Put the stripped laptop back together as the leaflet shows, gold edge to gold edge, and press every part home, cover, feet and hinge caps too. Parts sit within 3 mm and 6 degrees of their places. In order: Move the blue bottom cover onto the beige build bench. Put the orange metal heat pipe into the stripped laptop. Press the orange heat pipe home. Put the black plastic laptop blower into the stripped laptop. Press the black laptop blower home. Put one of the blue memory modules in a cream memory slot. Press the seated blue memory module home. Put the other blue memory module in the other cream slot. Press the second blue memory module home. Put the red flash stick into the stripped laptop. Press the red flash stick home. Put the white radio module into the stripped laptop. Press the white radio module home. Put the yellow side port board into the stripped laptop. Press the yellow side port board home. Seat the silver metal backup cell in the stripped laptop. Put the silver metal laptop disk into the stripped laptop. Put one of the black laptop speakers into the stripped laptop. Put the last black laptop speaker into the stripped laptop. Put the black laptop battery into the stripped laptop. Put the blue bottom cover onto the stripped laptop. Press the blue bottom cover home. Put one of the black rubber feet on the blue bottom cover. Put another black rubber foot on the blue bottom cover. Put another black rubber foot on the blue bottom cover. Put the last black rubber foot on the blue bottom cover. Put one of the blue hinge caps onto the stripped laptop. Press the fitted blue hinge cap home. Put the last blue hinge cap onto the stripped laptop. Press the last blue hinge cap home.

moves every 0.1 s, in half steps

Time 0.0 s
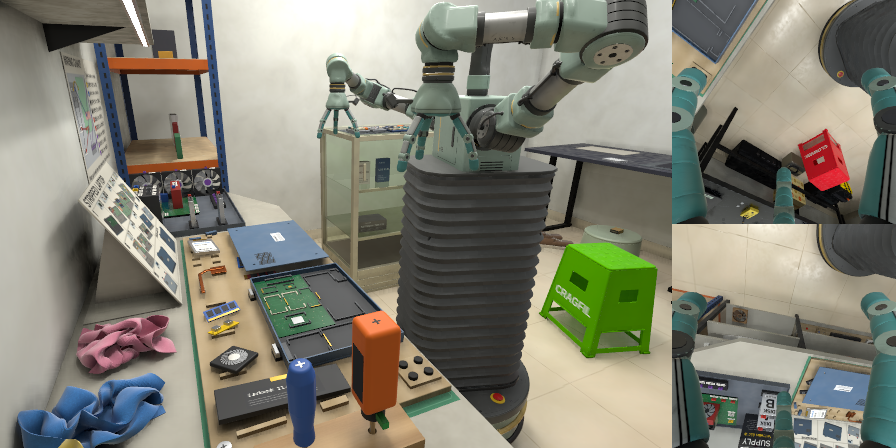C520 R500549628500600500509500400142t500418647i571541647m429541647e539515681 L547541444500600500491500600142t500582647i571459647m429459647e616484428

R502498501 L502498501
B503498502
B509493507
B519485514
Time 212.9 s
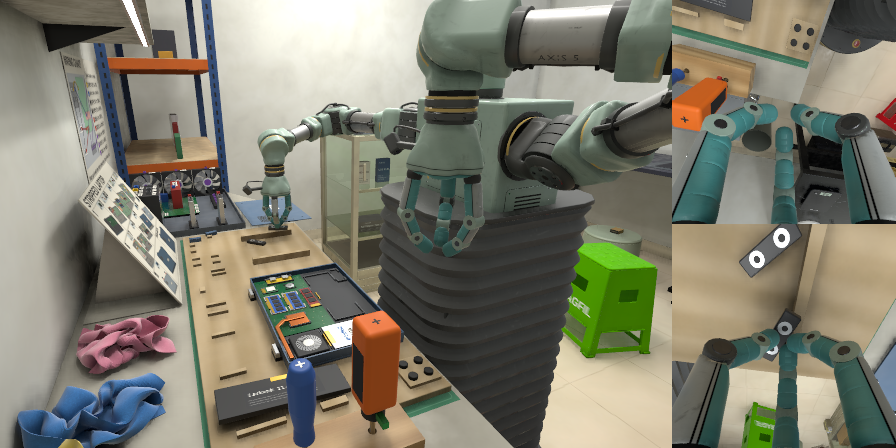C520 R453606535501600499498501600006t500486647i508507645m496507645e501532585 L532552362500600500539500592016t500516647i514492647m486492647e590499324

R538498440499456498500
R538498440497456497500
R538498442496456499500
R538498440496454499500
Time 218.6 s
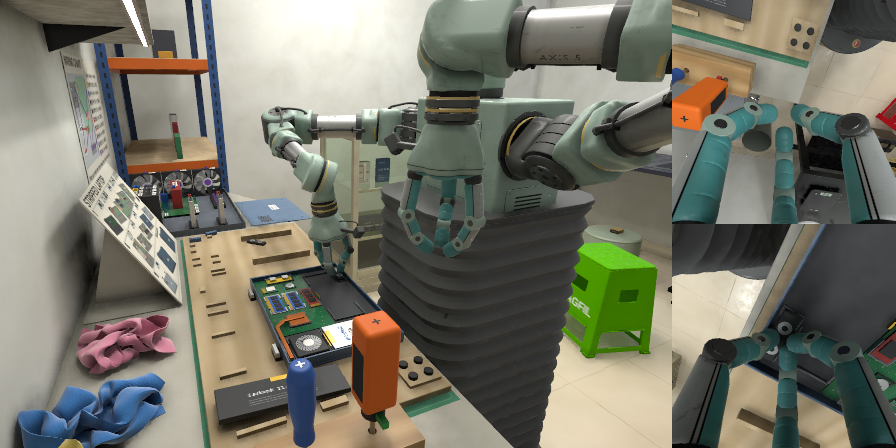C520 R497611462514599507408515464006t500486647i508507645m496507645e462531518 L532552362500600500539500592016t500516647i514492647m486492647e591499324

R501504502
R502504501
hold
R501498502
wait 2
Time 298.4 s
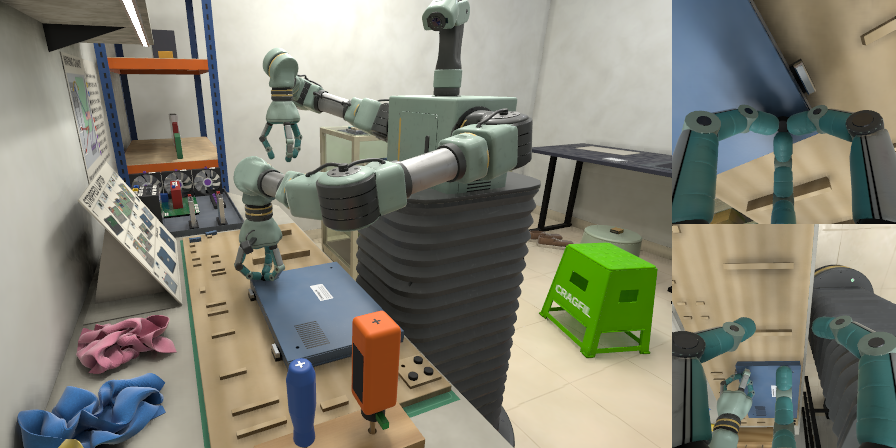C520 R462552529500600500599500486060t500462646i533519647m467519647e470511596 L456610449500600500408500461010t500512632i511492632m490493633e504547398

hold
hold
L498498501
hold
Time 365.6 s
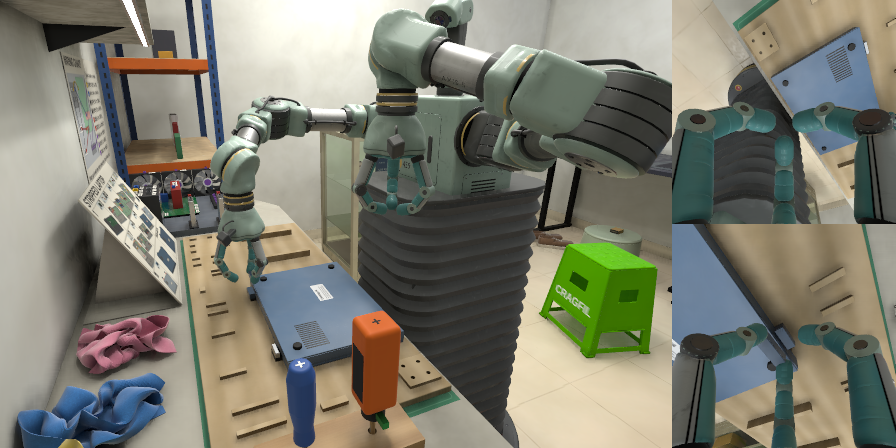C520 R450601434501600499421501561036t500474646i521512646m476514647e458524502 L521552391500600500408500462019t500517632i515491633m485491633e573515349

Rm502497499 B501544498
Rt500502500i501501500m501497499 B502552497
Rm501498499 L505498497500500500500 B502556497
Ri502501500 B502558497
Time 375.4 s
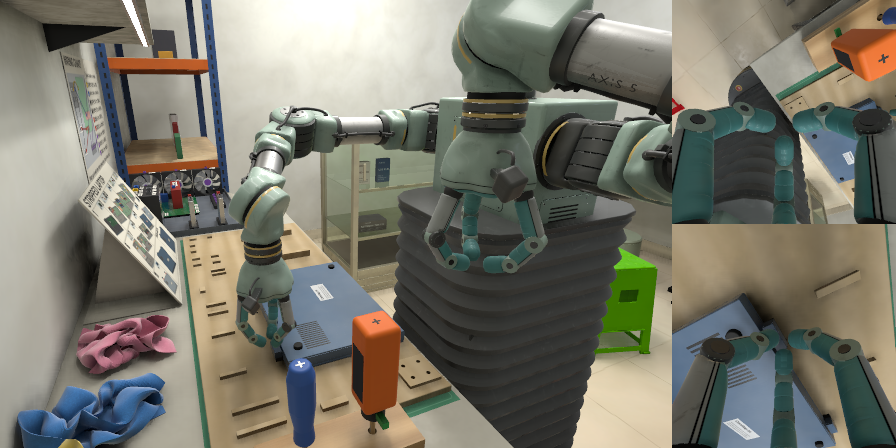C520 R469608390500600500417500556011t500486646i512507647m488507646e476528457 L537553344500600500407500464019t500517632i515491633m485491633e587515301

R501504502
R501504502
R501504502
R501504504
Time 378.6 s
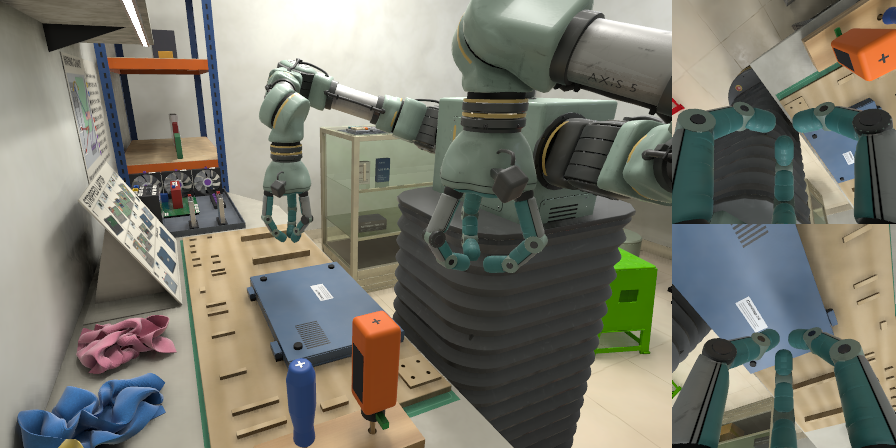C520 R475575429499600500417500556012t500486647i512507647m488507647e475502502 L537552344500600500407500464019t500517632i515491633m485491633e588515301

R520446625
R518444624
R518444624
R518446624
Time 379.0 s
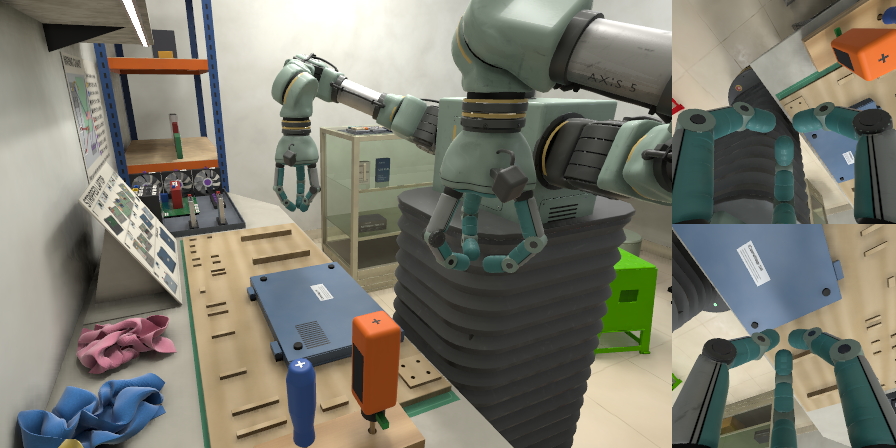C520 R478566451499600499417500556012t500486647i512507647m487507647e482498524 L537552344500600500407500464019t500517632i515491633m485491633e588515301

R518446622
R518448618
R517454599
R513466577
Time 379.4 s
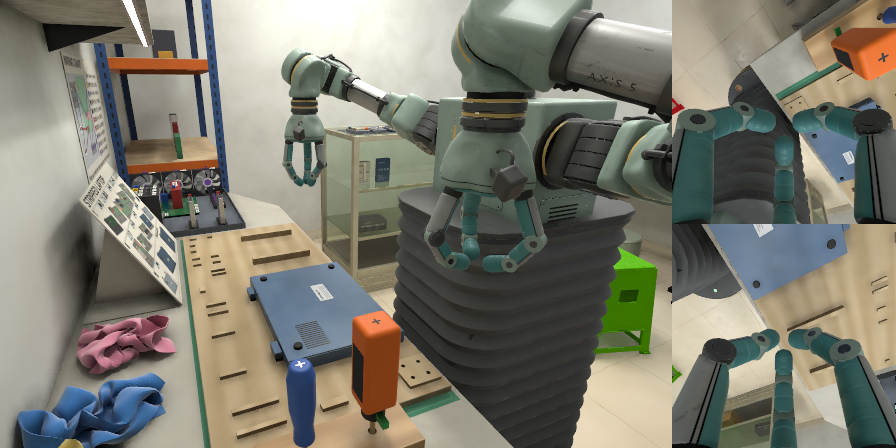C520 R481556473500600499417500556012t500486647i512507647m487507647e493499543 L537552345500600500407500464019t500517632i515491633m485491633e588515301

R507478548
R503488524
hold
R502496501502500501500
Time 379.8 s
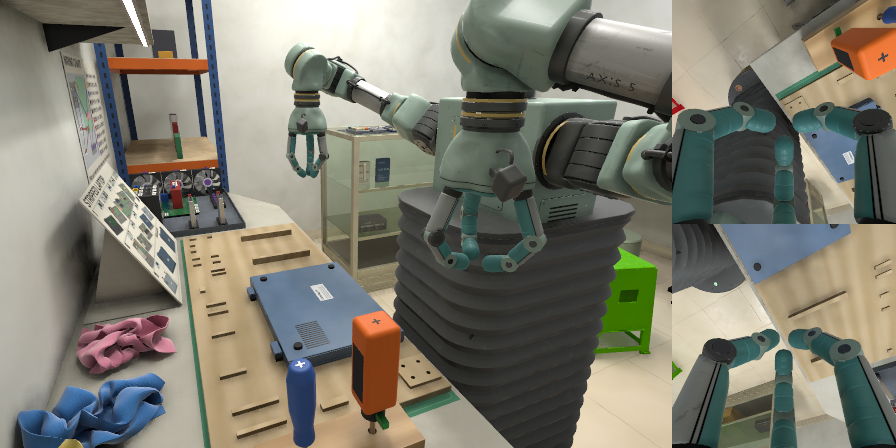C520 R482554479500600500417500556012t500486647i512507647m487507647e497499548 L537552345500600500407500464019t500517632i515491633m485491633e588515301

hold
hold
hold
hold
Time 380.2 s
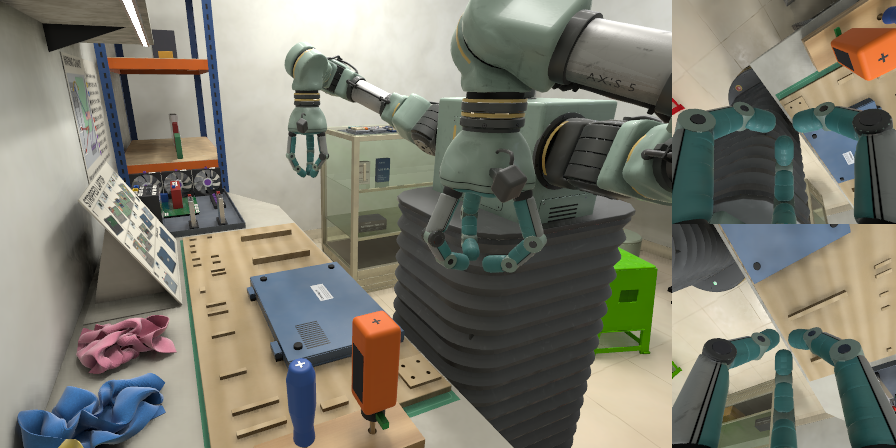C520 R482554479500600500417500556012t500486647i512507647m487507647e497499548 L537552345500600500407500464019t500517632i515491633m485491633e588515301

hold
hold
hold
hold
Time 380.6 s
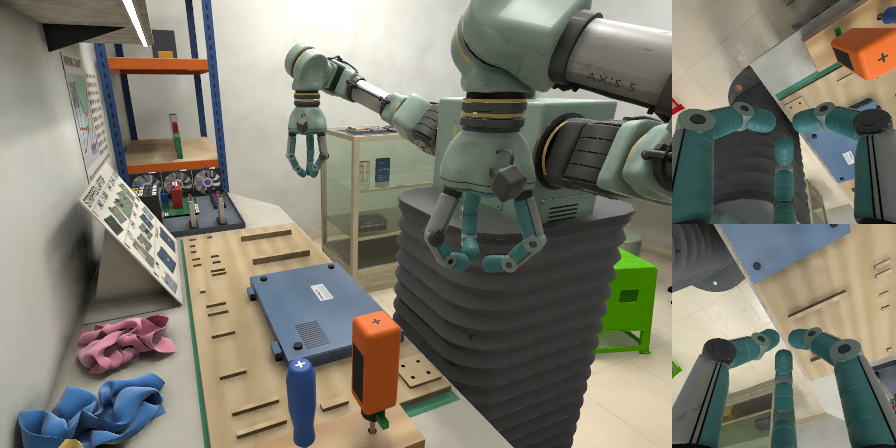C520 R482554479500600500417499556012t500486647i512507647m487507647e497499548 L537552345500600500407500464019t500517632i515491633m485491633e588515301

hold
hold
hold
hold
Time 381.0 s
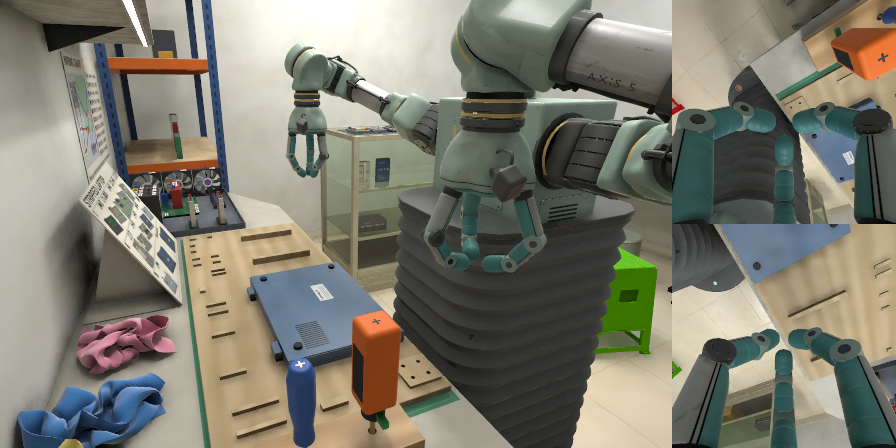C520 R482554479500600500417499556012t500486647i512507647m487507647e497499548 L537552345500600500407500464019t500517632i515491633m485491633e588515301

done
